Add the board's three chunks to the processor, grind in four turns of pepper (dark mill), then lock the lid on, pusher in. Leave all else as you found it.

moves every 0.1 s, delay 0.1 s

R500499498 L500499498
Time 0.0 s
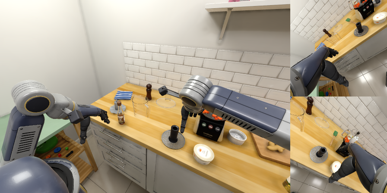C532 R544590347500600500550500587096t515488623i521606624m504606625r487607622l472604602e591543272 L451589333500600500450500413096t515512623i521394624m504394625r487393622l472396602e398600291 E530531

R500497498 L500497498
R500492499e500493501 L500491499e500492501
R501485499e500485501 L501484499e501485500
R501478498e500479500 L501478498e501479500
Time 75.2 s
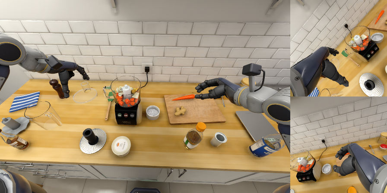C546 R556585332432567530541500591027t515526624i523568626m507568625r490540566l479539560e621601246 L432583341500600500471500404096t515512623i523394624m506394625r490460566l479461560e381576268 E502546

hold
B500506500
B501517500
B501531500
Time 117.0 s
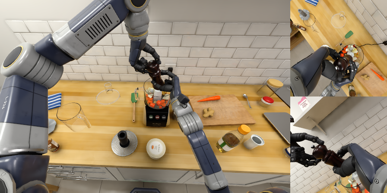C546 R509581354422507562557466575036t515521624i524571625m507572625r490543556l478542551e562634246 L503563350568573510573434485041t515482624i524426626m506425625r490459558l479461553e426541312 E502546

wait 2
Lr500499499l500499499
hold
Rt505521495i498488497
hold
L500500499503509501500
L501499500506521504500e498497499
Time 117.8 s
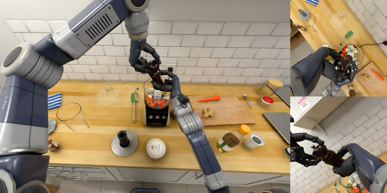C546 R509581354422507562557466575036t515521624i523571625m507572625r490543556l478542551e562634246 L503563350568573509573434483041t515482624i524426626m506425625r490458556l478459551e426541312 E502546

L501498502510535508500
L502498502513547511500
L503499502515553512500e498498499
L504498501515554512500
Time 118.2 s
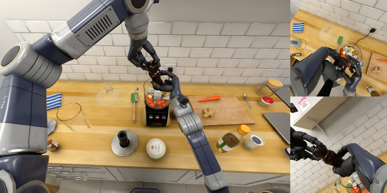C546 R518583356422507562557466575036t515521624i523571625m506571625r490543556l478542551e571636248 L512565352555582485557450435041t516482624i524426626m506425625r490458556l478459551e434542313 E502546

L504498500515554512500
L505498499515554512500e500502500
L505498498516554513500e500501500
Rt502522495i500489498m500491498 L504498497516554513500e500503501
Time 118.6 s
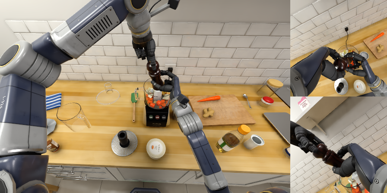C546 R518583356422507562557466575036t516520624i523571625m506571625r490543556l478542551e571636248 L512564353520594473495474404041t516482624i524426626m506426625r490458556l478459551e434541313 E502546

L504499496515554512500t499478495m500510497r500499500l500499500e500506502
L503500495515554512500e501507502
L502500495516554512500e503507503
L502500495515554512500e504506503
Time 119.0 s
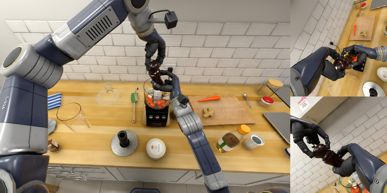C546 R509582354422507562557466575036t516521624i523571626m507571625r490543556l478542551e562634246 L504563351486599494428486432041t516483624i524427626m506426625r490457556l478458551e426542312 E502546

L501500494515554513500e503505502
L500501494515554513500e503507502
L499501494515554512500e504508503
L498501495515554512500e502506502
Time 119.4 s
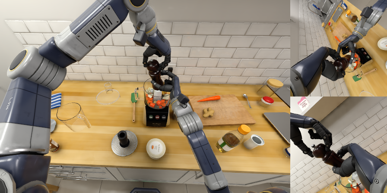C546 R509581354422507562557466575036t516521624i523571626m507571625r490543556l478542551e562634246 L504563350478592533403477501041t516483624i524427626m506426625r490457556l478458551e427544312 E502546

L497501495515554513500
L496502495515554513500t498478495
L496502497515554513500e503503501
Rt500522494 L495502498515554514500e502499500
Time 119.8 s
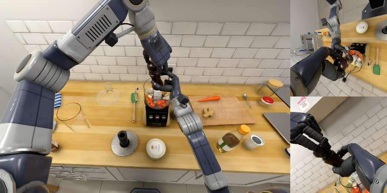C546 R509582354422507562557467575036t516521624i523571626m507571625r490543556l478542551e562634246 L504563350502579562437453562041t516483624i525427626m506426625r490457556l478458551e428547313 E502546

L495501499515554514500e502499500
L495501500515553513500e501499500
L495500500513545511500e500498500
L496500501510534509500e496490497
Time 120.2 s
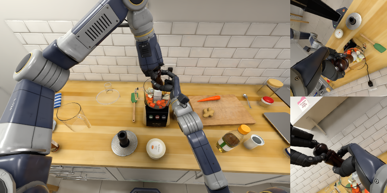C546 R509581354422507562557466575036t515521624i523572626m507572626r490543556l478542551e562634247 L503563349540568561505432573041t515482624i525427626m506426625r490457556l478458551e428546313 E502546

L498500500506519505500e496487496
hold
L499499500501501501500
hold
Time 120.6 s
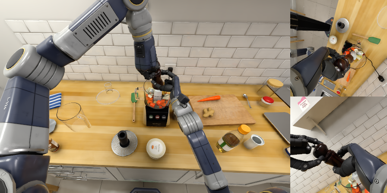C546 R510576359422507562557466575036t515521624i524572626m507572626r490543556l478542551e564629251 L505558354550567555526428564041t515482624i525427626m506425625r490457556l478458551e427537317 E502546

hold
hold
hold
hold
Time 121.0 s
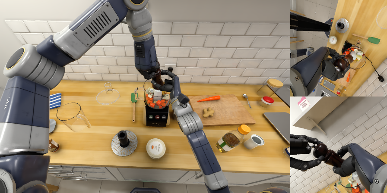C546 R509581354422507562557466575036t515521624i524572626m507572626r490543556l478542551e562634247 L503563349550567555527428564041t515482624i525427626m506425625r490457556l478458551e426543312 E502546

hold
hold
hold
hold
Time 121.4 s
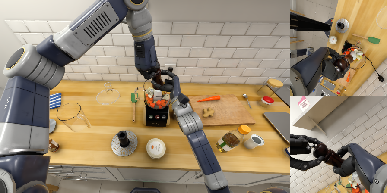C546 R509581354422507562557466575036t515521624i524572626m507572626r490543556l478542551e562634247 L503563349550567555527428564041t515482624i525427626m506425625r490457556l478458551e426543312 E502546

hold
hold
Lt500482497i498510498m500508498
Lt500493499i499504499m500503499
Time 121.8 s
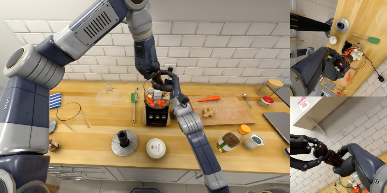C546 R509581354422507562557466575036t515521624i524572626m507572626r490543556l478542551e562634247 L503563349550567555527428564041t515482624i525427626m506425625r490457556l478458551e426543312 E502546

Lt500501500i500499500m500499500
Lt500502500i500498500m500498500
L500500499t500503500i500497500m500497500
Lt500504500i500497500m500497500
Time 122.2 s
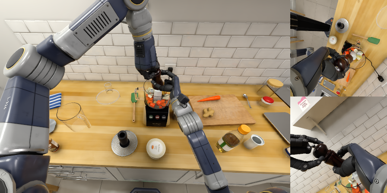C546 R509581354422507562557466575036t515521624i524572626m507572626r490543556l478542551e562634247 L503563350549567555526428564046t515484624i524424626m506423625r490457556l478458551e426543312 E502546

Lt500508500i500489500m500490500r500500503l500500502
Rt503521495m499489496 Li499489500m500490500r500502506l501502505
Li499494500m500494500r500501503l501503504
Lm500499500r500502505l501502504
